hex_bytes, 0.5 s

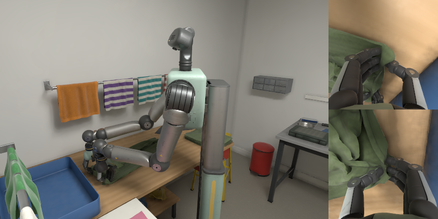R -456 752 1106, 1 100 1, -84 1 -55, 6, tips 0 -8 138, 23 15 144, 0 16 144, -23 14 144. L -341 752 994, 4 100 7, -51 8 -86, 5, tips 0 8 139, 23 -14 144, 0 -15 144, -23 -15 144. Base. Camera 1550, 0 30 95, 100 -1 0

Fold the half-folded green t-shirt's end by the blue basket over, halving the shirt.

8027B67FC7E080F7FFD158007A383780082A81D80082481B8008218208087C980B800800800D998008578288007D88218007C881C8007C981D800800800
